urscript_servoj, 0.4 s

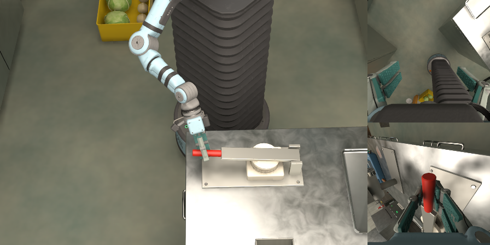R joints -5 53 89 -145 47 133, 423 -529 111, 59 -25 -76, -60 50 -63, 23. L joints 100 0 15 0 -116 0, 551 214 435, 0 0 -100, 0 -100 0, 120. Torso joints 488. Camera 1140 -1200 1760, -43 36 -83, 70 71 -6
servoj([-0.0941, 0.9267, 1.5449, -2.5380, 0.8239, 2.3256]) # right
rq_move(207) # right
servoj([1.7500, 0.0006, 0.2703, 0.0003, -2.0179, -0.0005]) # left
rq_move(0) # left
set_torso([0.488])

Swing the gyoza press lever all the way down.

servoj([-0.0774, 0.8887, 1.4937, -2.5490, 0.8007, 2.3141]) # right
rq_move(216) # right
servoj([1.7637, -0.0031, 0.2398, -0.0007, -2.0020, 0.0020]) # left
